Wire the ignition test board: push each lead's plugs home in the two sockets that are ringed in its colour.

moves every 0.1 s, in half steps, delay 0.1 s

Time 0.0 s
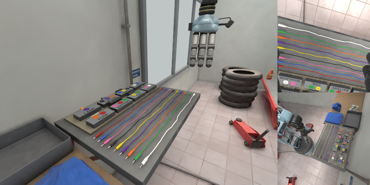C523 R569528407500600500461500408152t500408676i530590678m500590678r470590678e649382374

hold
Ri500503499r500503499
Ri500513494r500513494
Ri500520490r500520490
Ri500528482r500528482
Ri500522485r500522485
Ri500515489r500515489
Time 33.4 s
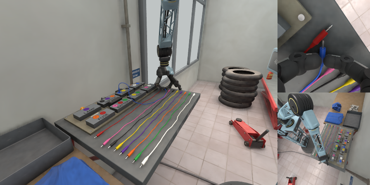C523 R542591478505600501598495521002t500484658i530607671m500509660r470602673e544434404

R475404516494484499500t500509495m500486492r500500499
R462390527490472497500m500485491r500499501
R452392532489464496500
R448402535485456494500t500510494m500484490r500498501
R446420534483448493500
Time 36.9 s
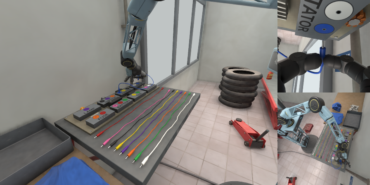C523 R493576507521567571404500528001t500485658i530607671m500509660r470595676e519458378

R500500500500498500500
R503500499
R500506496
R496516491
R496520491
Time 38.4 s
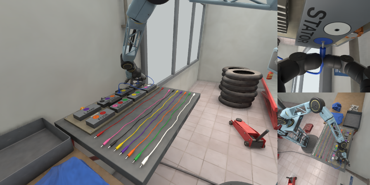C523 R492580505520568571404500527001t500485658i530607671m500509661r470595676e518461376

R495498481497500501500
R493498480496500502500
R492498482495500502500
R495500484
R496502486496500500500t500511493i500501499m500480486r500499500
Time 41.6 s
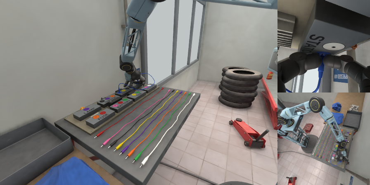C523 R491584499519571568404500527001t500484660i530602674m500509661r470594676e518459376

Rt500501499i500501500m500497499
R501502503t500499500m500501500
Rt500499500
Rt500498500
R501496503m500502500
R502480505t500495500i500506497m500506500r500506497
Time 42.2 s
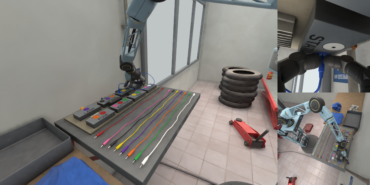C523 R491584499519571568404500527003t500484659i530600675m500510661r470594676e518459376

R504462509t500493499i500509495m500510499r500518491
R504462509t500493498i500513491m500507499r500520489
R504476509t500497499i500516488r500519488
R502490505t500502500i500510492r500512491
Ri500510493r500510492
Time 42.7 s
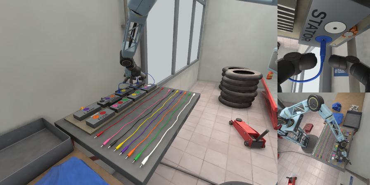C523 R491577501519571568404500527018t500476658i530610669m500518660r470613666e520454377

Rt500503500m500499500r500507494
Ri500505496
Rt500502500i500508493m500498500
Rt500505500m500495500
Rm500495500
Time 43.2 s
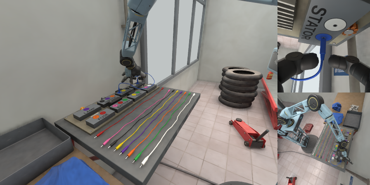C523 R491577502519571568404500527014t500480658i530620661m500517660r470624658e520454377

Rt500505500i500502498m500495500
Rt500504500m500495500
Rt500504500m500495500
Rt500499500m500495500
Rt500504497i500499501m500493496r500499501
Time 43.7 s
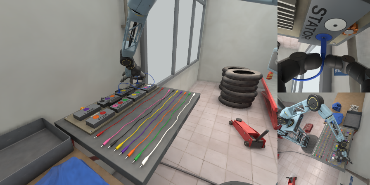C523 R491577502519571568404500527002t500485658i530625657m500511661r470624657e520454377

Rt500512492i500494505m500480487r500495504
Rt500520486i500493506m500471477r500493506
Rt500521486i500492506m500469475r500493506
Rt500518488i500492506m500472479r500492506
Rt500515491i500492506m500477484r500492506
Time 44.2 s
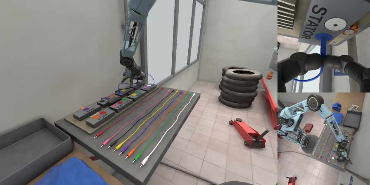C523 R492577502519571568404500527000t500487657i530618662m500508660r470619662e520454377

R501502498i500492505r500492506
Rt500517489i500492505m500474481r500492505
R501504498t500519487i500492505m500471478r500492505
R500506500t500521486i500492505m500469475
R500510500i500492505r500494503
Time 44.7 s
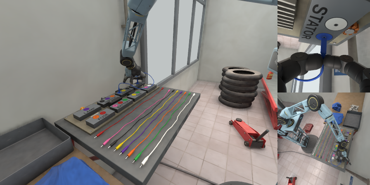C523 R492577502519571568404500527000t500487657i530607670m500509660r470606671e520454377

R500516500i500492504
R500522500r500495502
R500530500i500496502r500495502
R499528502
R501534503t500520487i500498501r500496502
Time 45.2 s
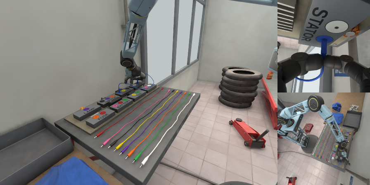C523 R492578502519570568404500527000t500488656i530597675m500509659r470599674e520456377

hold
Rt500519489m500469478
hold
hold
hold
hold
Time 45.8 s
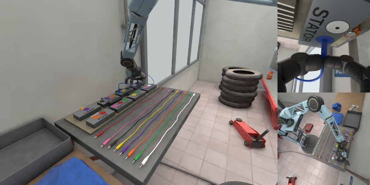C523 R492579503519571568404500527000t500488655i530595676m500509657r470595676e520456378

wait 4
R498524499m500469479
R498518499t500514493i500505497m500476485r500505497
R498510499t500501499i500517491m500494496r500517491
R499504497t500490502i500521488m500510501r500522486
Rt500488503i500521487m500514502r500520486
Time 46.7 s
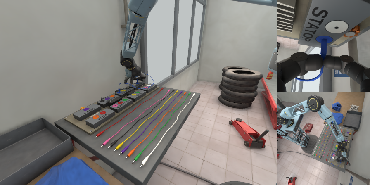C523 R492578502519571568404500527000t500486656i530604672m500509658r470604672e520455378

R500504500t500487503i500514490m500515502r500515488
Rt500493502i500510492m500509502r500511492
R500496500t500497500i500506495m500503501
R499482497t500500499m500499500
R498462495t500501500
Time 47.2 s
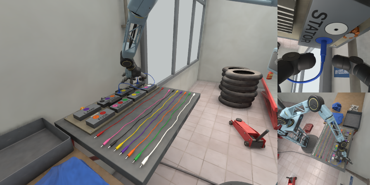C523 R492579502519571568404500527025t500475658i530624658m500523660r470626656e520455377

R499438497503500499500
R500420504507500499500
R504408521514500496500
R511406538520500493500
R514414545523502492500
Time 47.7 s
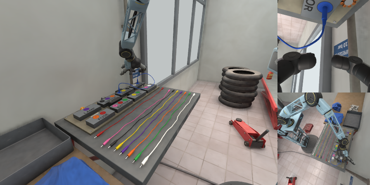C523 R492560504520566572404500527023t500476658i530624658m500522660r470625657e522446373

R510424543522500494500
R509442533518500496500
R506462522514500496500
R503482511
hold
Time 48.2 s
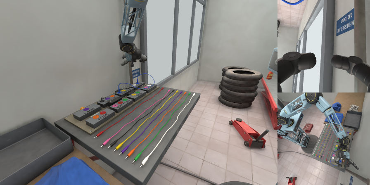C523 R495544513523554581404500527023t500476658i530624658m500522660r470625657e520447367

hold
hold
R514500487496506500500t500498500m500502500
R531500474489512503500t500494500m500505500
R551500458481522505500t500491500m500509500
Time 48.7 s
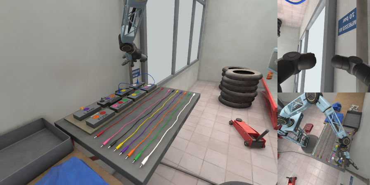C523 R496544511525555580404500530024t500475658i530624658m500523660r470625657e520446367

R564506449474530509500t500489500m500511500
R566514448468538512500t500488505m500512505
R563518450465542517500t500488511m500512511
R560522456464544519500t500487515m500511515
R555524460463544520500t500489513m500509513
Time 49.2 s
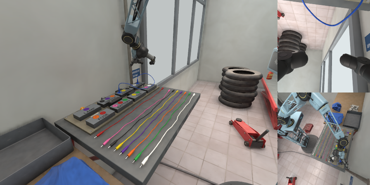C523 R512548498537574555417501555057t500460665i530624658m500540668r470625657e530431375

R551524462464544523500m500505508
R551524462467544525500t500497504
R552526461471544527500
R552526461472542530500
R554528462472542533500
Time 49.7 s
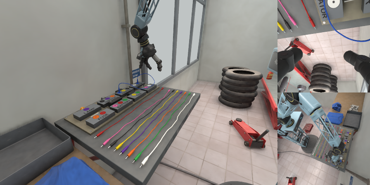C523 R525554487533592519442504581074t500450676i530624658m500547678r470625657e544422392

R555532464475542532500
R550550464480538532500
R545568466483534530500
R537578471489526524500
R528576479492518518500
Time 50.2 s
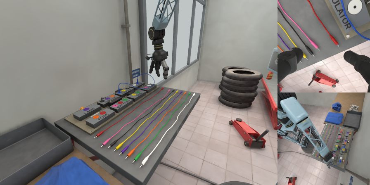C523 R537567478510599495469508595073t500451676i530624658m500547678r470625657e561416406

R518564485496512511500
R512548491496508507500
R507526495
hold
hold
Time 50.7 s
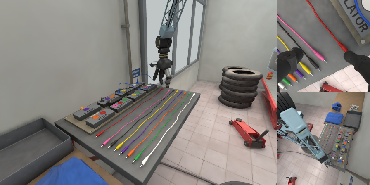C523 R540580475503600491475509596073t500451676i530624658m500547678r470625657e566420415

hold
R506500515508500502500t500502498m500498498
R512502532518498505500t500505493m500495493
R521508549526496508500t500508488m500492488
R523516557530496508500t500510484m500490484
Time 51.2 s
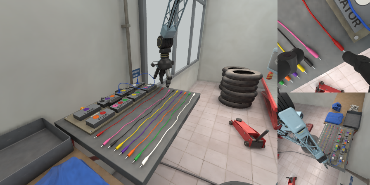C523 R542580479500600499475501597065t500454673i530624658m500543674r470625657e567419415

R517526544524496507500t500511487m500490488
R510530524514498503500t500509492m500490494
R504522509m500490498
Rt500503499m500494499
R500500500502500501500t500502501m500496500
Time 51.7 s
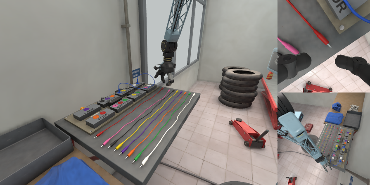C523 R545586488497599513473487595035t500469657i530624658m500527660r470625657e568421418

Rt500504502m500498500
Rt500500501m500496499
R497500498t500502500m500499500
R489510496m500499500
R476520493t500506498i500499501m500493497r500498502
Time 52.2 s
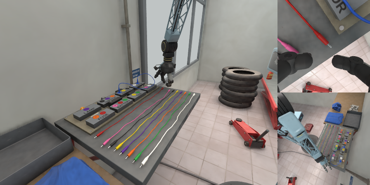C523 R545586487496599513473486595030t500470658i530624658m500524660r470625657e569421418

R470532492t500501500i500501499m500501500r500500499
R472534493t500502500
R485532494500498500500r500502498
R494522499i500502498r500505496
R500512500r500505496
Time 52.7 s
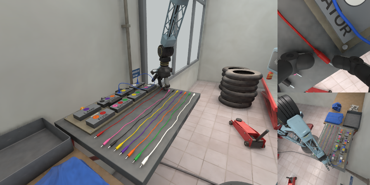C523 R539593486496599513472486595028t500473658i530623659m500524660r470621660e563427419

hold
hold
Rt500503501i500502498m500497500
Rt500505501m500495500r500501499
Rr500501499
Rm500495500
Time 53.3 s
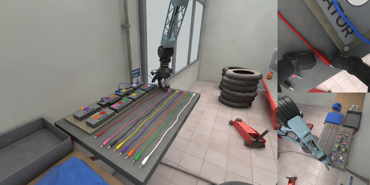C523 R539594486496599513472486595022t500476657i530622659m500521660r470624658e563428419

Rt500503500m500495500
hold
Rt500503500m500495500
Rt500503500m500495500
Rt500503500
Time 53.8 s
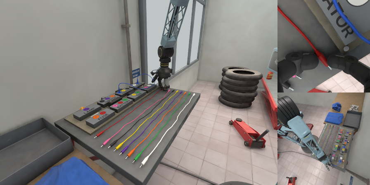C523 R539594486496599513472486595012t500480657i530622659m500515660r470623659e563428419

Rt500504500m500495500
Rt500504500m500495500
Rt500504500m500495500
Rt500501500i500502498m500498499
Rt500503499i500500499m500495497r500499501
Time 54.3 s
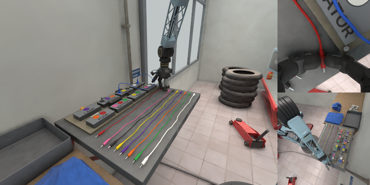C523 R539594486496599513472486595003t500484658i530622659m500510661r470623659e564428419

Rt500505497i500496504m500492495r500495504
Ri500493506r500491507
Ri500492506m500492496r500491507
Ri500493505r500492506
Ri500494504r500492505
